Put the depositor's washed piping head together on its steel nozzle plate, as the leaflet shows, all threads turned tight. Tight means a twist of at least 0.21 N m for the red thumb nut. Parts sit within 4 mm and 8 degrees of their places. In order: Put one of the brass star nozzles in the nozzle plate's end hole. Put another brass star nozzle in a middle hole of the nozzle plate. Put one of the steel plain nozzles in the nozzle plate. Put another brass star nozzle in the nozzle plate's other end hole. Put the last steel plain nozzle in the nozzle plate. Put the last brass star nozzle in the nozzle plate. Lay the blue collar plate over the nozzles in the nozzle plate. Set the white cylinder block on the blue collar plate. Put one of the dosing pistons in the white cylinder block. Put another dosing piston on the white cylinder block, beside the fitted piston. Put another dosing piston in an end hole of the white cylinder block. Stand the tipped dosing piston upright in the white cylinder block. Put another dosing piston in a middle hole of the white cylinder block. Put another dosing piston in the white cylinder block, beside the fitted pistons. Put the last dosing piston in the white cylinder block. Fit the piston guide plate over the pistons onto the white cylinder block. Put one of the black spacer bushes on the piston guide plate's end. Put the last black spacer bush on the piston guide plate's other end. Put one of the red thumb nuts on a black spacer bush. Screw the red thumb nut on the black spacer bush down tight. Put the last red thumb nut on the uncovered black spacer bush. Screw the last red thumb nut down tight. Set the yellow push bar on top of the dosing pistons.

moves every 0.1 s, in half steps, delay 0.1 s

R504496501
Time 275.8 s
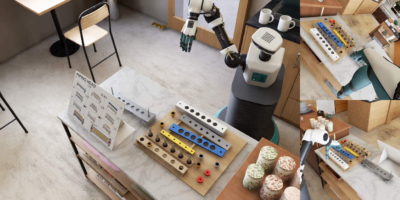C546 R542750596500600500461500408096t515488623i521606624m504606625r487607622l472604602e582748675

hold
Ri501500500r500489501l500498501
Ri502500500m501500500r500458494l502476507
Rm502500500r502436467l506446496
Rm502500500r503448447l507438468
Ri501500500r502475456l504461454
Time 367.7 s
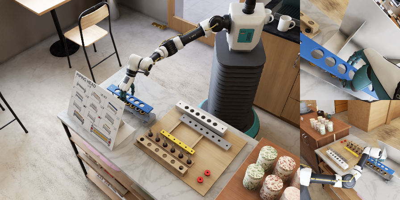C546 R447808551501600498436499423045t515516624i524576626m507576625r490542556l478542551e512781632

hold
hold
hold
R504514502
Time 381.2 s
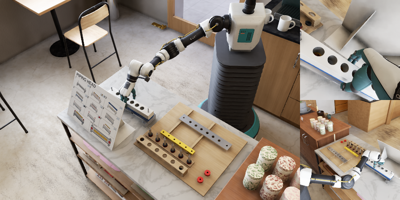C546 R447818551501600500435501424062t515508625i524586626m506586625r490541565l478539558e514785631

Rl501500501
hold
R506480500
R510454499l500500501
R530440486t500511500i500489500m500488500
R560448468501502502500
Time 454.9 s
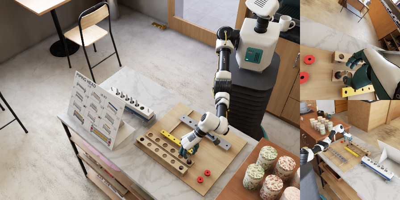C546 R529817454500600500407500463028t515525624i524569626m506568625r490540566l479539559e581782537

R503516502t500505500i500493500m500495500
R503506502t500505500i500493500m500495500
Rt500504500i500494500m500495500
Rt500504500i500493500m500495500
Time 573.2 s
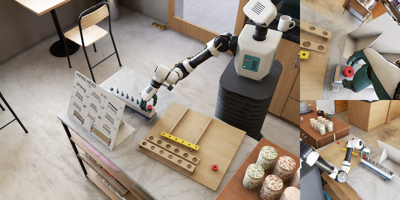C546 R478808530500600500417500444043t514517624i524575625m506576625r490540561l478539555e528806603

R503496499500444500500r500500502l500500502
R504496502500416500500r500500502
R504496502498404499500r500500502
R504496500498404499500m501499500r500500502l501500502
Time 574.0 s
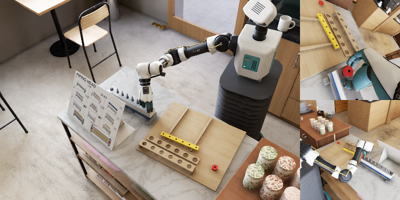C546 R478808530500600500513500401040t515519624i524575625m507574625r490540566l479539559e518787616

R505494498500430500500t501506500
R506492501500468500500t500501500i500498500
Rt501508499i499496500m499496499
Rt501519495i499491498m499491497r500500497l500500498
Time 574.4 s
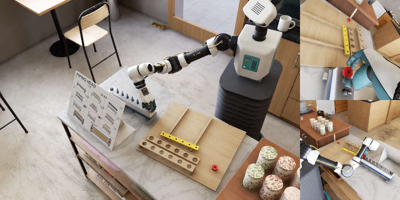C546 R478808530500600499551499414035t515521624i524572625m507571625r490540566l479539559e517789600

Rt502525493i499488497m499488496
Rt503526491i499489497m500489496r500500497l501500497
R505496498500502500500t503530488i499488496m500488495r500500497l501501497
R505496498500526500500r500500497
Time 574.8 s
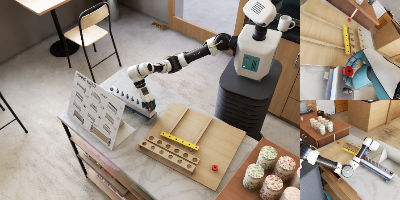C546 R478808531500600499551499414023t516528623i523566624m506566623r490540563l479539557e517789600

R504496497500558500500t503532488i498486496m500485495r500500497l500500498
R504496497499576502500r500500497l500500498
R504496497499578502500l500500498
R504496497500580500500t503532487r500501498l500501498
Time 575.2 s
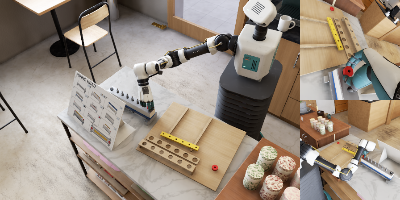C546 R478808531500600500513500401022t515528623i523565624m507566624r490540559l479540554e517788611

R504496497498580499500
R504496497498578499500
R504496497500578500500r499501499l500501498
R503496499500580500500
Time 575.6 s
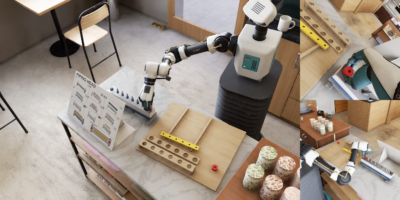C546 R479808530501600499458500409022t514528623i523565624m507566624r490541558l479541552e519787621

R501496498500578500500
R503496499502554501500t506532487m498484493r500501499
R503496499502524501500
hold
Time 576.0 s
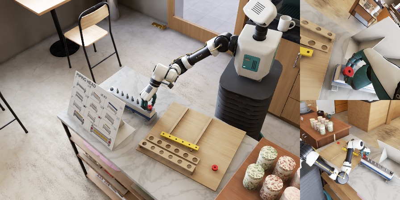C546 R479808530500600499422499437022t514528623i523564624m506566624r490542556l478542551e526802609

hold
Rt504528490i499489497m500487495r500501499
Rt501512497i500495499m500494498r500501500
Rt500499500i500501500m500501500r500499500
Rt500497500i500503500m500503500r500499500
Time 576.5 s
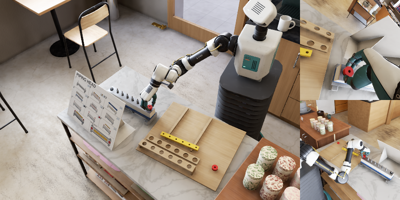C546 R479808530500600499422500437022t515528624i523565625m505565624r490543556l478542551e526803607

Rt500496500i499505500m500505500
Rt500492500i500509500m500508500r500500503l501498502
Ri500506500m501506500r500499504l500498505
Rt500496501m501503501r500499507l500499504
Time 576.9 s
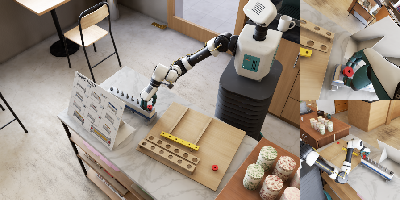C546 R479808530500600499422500437033t515523624i523570625m505571624r490542557l478541551e526803607

R503496499500498500500i500501501l500499503
R502496501500468500500m501500501r500500504l500500502
R502496501500430500500t500501500r500500502
R503496504500408500500r500500502l500500502
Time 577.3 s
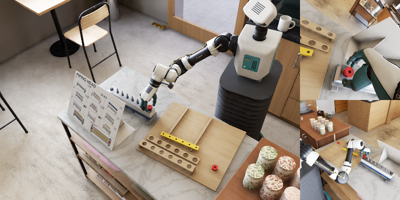C546 R478808530500600500428500431040t515518625i523574625m506574625r490540563l478539556e525801610

R504496502500404500500r500500502
R504496497498406499500l501500502
R502494496498408499500
R503496499498408499500l501500502
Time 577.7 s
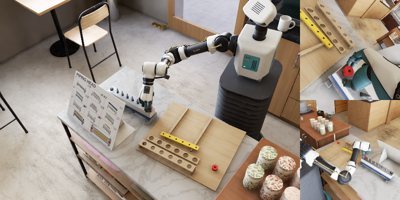C546 R479808531500600501485501401040t515519625i523574626m507574625r490540566l478539558e518787619

R503496499497406501500
R503496499497422501500t500504499i500497499m500498499
R503494499500458500500t501512498i500493499m500494499r500500498l500500499
R502496501t500505499i500497499m500497499r500499500l500499500
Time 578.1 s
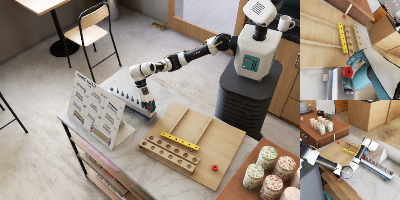C546 R478808530500600499547499412039t515520624i523574626m507574625r490540566l479539560e517789602

Rt501512498i500494499m500494499r500500498l500500498
Rt500498501i500502501m500501501r500500501l500500501
Rt500496501i500498501m500497501
Ri500497501m500497501
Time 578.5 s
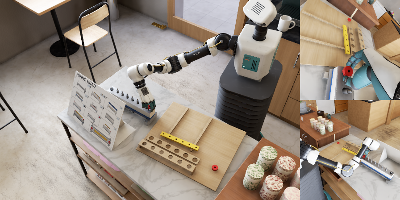C546 R478808530500600500551500414027t515526624i523568625m507568624r490540565l479539558e517789599

Ri500495500m500495500
Ri500494500m500495500
Ri500494500m500495500
Rt500502500i500499500m500499500
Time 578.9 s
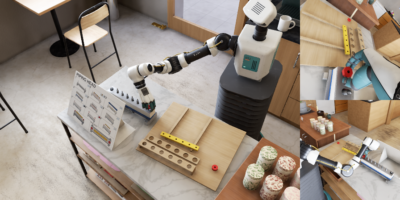C546 R478808530500600500551499414028t515521625i523565626m507565625r490540566l479539560e517789599

Rt501515497i499493497m499494497r500500499l500500499
Rt502529492i498487495m499488494r500500497l500500497
R503496504500506500500t504537486i497482493m499483492l501500497
R501496503500532500500t503534486m499483492r500500497
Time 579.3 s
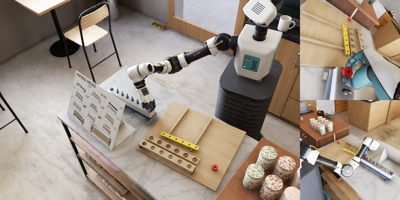C546 R478808530500600500551499414023t515525624i524564625m506563625r490540564l479539558e517789599

R501496503500562500500t503535486i497480493m499481491r500500497l501501498
R502496501499576502500l501500498
R502496501499580502500r500500497l500500498
R502496501500580500500r500500497l500500498
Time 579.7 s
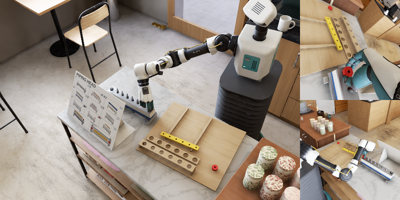C546 R478808530500600500511500401022t515526624i523564626m505563625r490540561l479540555e517788612

R502496501500580500500
R502496501500580500500r500501497l500501498
R504496500500580500500
R504496500500578500500
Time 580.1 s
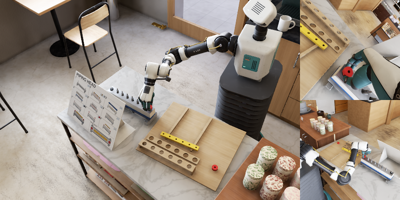C546 R478808530500600500455500411022t515526624i523563626m505563625r491541558l479540553e519789620

R504496500500574500500r499501499l500501499
R504496500500548500500
R504496500502520501500
Rr500501499l500501499
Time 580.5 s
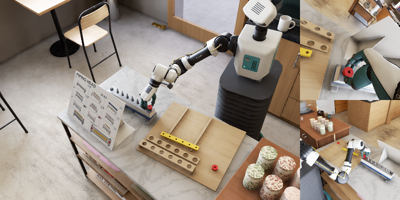C546 R478808530500600499422499437022t513526624i523563625m505564625r490542557l478541552e526802608

hold
Rt504526491i498486495m500485494
Rt501509498i499495499m500495498l500499500
Rt500499500i500501500m500501500r500499501l500499501
Rt500497500i500503500m500503500
R504496502t500495500i500505500m500504500
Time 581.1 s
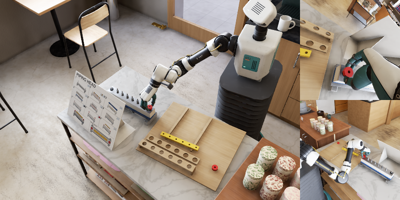C546 R478808530500600499422500438024t513525624i523564626m505565626r490542556l478541551e527804606

Rt501492499i500511499m500510499r500500503l501498502
Rt502495500i500511499m501509499r500499503l501498503
Ri500506500m501505500r500501505l501498504
R503496499500492500500t501501500i500501500r500499506l500500505
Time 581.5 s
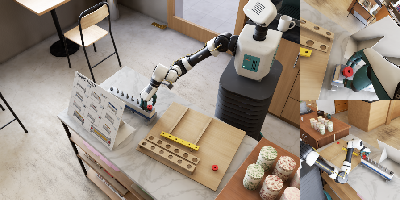C546 R478808530500600500422500438041t513518624i523574625m506574625r490541559l478540553e526803607

R503496499500460500500t501501500i500498500l500500504
R502496501500424500500
R501496503500408500500r500500502l501500502
R502496501498408499500
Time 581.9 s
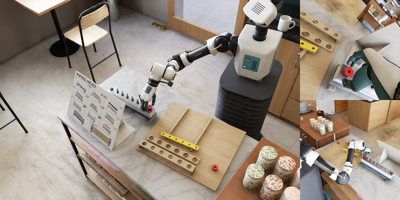C546 R478808530500600501442500419041t515519624i523575625m506575625r490540565l478539558e522795616

R504494497496438500500
R504494497496474500500
hold
R502496501500498500500t500503501i500497501m500497500
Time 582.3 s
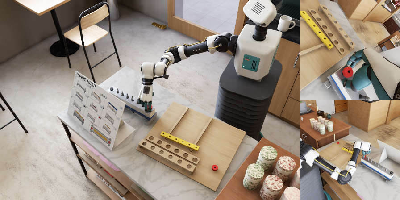C546 R478808530500600499482499402040t515519624i523574625m506575625r490540566l479539560e518786620

Rt500506500i500498500m500496499r500500499l500500499
Rt500501500m500497500r499500500l499500500
R504496500t501508499i500495499m500495499r500500499l500500499
Rt500502500i500497500m500497500r500500501l500500501
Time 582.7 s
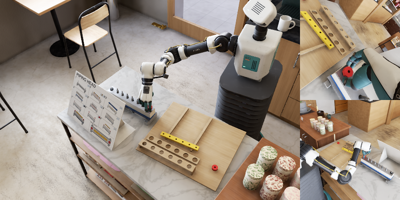C546 R478808530500600499483499401034t515522624i523572625m506571625r490540566l479539559e518786620

R504496502t500503500i500496500m500495500l501500500
Rt500497500i500496500m500496500
Rm500496500
Ri500496500m500501500
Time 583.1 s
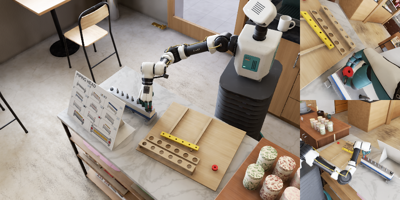C546 R478808530500600499483499401028t515524624i523567625m506567625r490540566l479539560e518786620

Ri500496500
Rt500504500i500499500m500498500r500500499
Rt501518496i499493498m500490497r500500497l500500498
Rt503531490i498487495m499484494l500500497
Rt503532488i498484494m499483492r500500497
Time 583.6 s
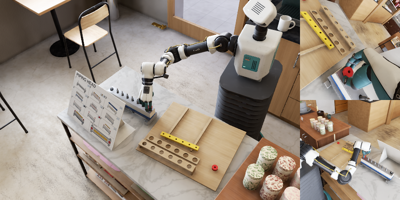C546 R478808530500600499483499401024t515526624i523565625m507566625r490540565l479539558e518786620

R502496501500502500500t502522493i499489497m499488495r500500497l501501497
R502496501500522500500t502524492i498488496m500486494r500500497
R502496501500546500500t502527491i498487496r500500497l501501498
R502496501500560500500t503529489i497486495m499484493r500500497l500500498
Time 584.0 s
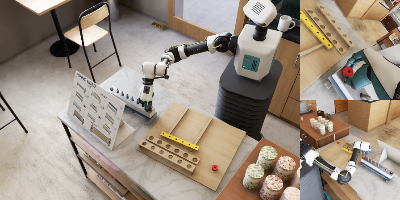C546 R478808530500600499473499404022t515527624i524564625m507565625r490540561l479540555e518786621

R502496501500566500500t503531488i498485495l500500498
R502496501502564501500t504531487m499483492r500501497l500500498
R502496501502564501500l500501498
R503496499500544500500
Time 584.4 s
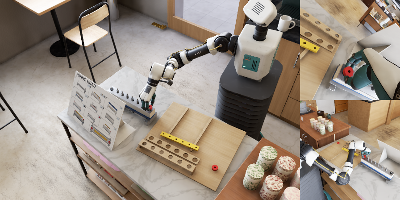C546 R478808530500600499434500425021t513527623i525563625m506565625r490541558l479540553e522795616

R504494502500520500500
Rt509531488r499501499l500501499
hold
R502496501t508527490i497488495m498484493
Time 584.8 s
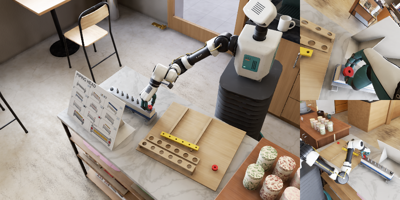C546 R478808530501600499423500436021t512528623i525563625m507566625r490541557l478542551e526802609

Rt503512497i498495498m499493497
Rt499500500i500501500m500501500r501499501l500499501
Rt499497500i500503500m501503500
Rt499496500i500504500m501505500
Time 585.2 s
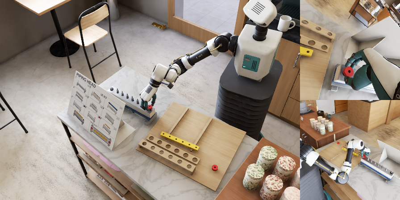C546 R478808530501600499424500435024t512526624i525565625m506567625r490541557l478541551e526802609

Rt501492500i500509500m500509500r500500503l501499502
Rt503493500i499510500m500507500r500499504l501499504
Rt503496500i499506500m500503500r500498504l500499503
R504496500500498500500t502499501r499500505l501498503
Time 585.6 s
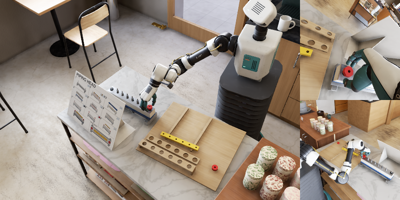C546 R478808530501600499424500436041t513519623i525574625m507575625r491540560l479540554e526802608

R503496499501466503500t501501501m500499500l501498503
R503496499501428503500i499499500r500501503
R501496503500408500500r500500502
R501496503499404497500l500501501
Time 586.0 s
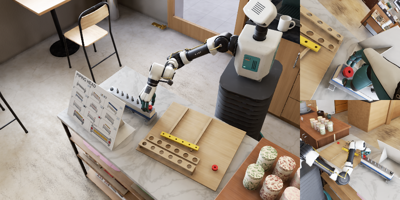C546 R478808530499600501449500414040t515519624i524575625m507575625r490540565l479538558e522795616

R503494499498424499500
R504492495496458500500l500501501
hold
Rl500500501
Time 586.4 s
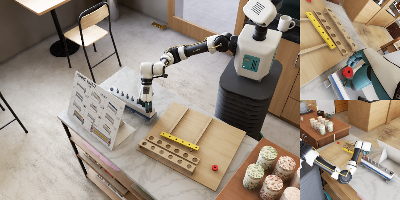C546 R478808530500600499490499400039t515519624i524574625m507575625r490540566l479539559e518786619

Rt501503500m499499500
Rt501514498i499495500m499494499r500501499l500500499
R502498501t501504500i500499501m500498500r500501500l500501500
R502498501502500501500t501515496i499493499m500492498r500501498l500501499
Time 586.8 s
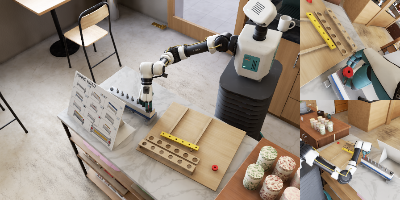C546 R478808530500600499490499401031t515525624i523572625m506571625r490540565l479539559e518786619

Rt502521494i499490498m500491497r500500497l501500497
Rt503531488i499485496m499486495r500500497l501500497
Rt503530488r500500497
Rt503532487i499485496m500486495r500500497l500500498
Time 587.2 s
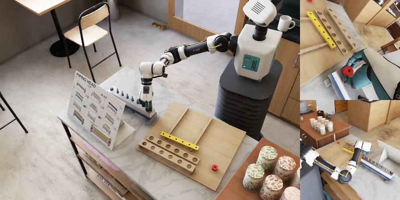C546 R478808531500600500490500400022t516529623i523567624m506566623r490541562l479539556e518786619

R504494497498514499500t503532487l500500498
R504494497500544500500r500500497l500500498
R504496497500568500500t504533486m499487495l500501498
R504496497499578502500t506533486r500501497l500501498
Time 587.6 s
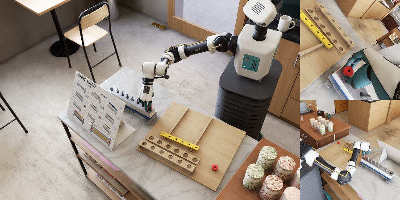C546 R478808531500600500471500404022t512529623i524565625m507566624r490540559l479540554e518786621

R501496498499578502500
R499496497500578500500t511533486m499485494l500501498
R499494497500566500500
R501494498500538500500t514533486r499501499l500501499
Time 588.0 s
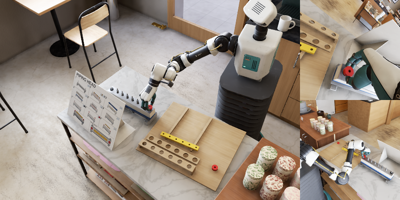C546 R479808530501600499426500433021t508529623i524564624m506566624r490541557l478541552e524799612

hold
Rt516534485i497489496r500501499
hold
Rt510520494i498494498m499492497
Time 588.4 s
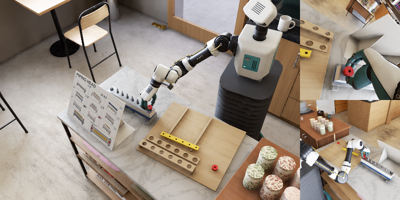C546 R479808530501600499420500440021t509529623i524564624m506566624r490542556l478542551e527804606

Rt500502500i500499500m500499500
Rt499498500i501501500m500502500r499500500
Rt500496500i501504500m500504500
Rt502491500i500509500m500508500r500499502l500499501
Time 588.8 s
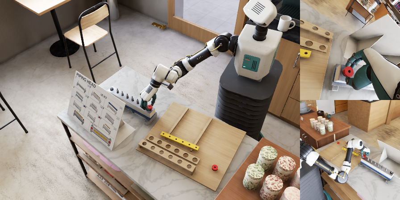C546 R478808530500600499420500440025t508526624i525565625m506568624r490542556l478542551e527804605

R502496501t505491501r501497503l500498504
Rt506494501i499505501m500503501r500499506l501497504
Rt505499501r500499504l501499505
R502496501500482500500r500500503
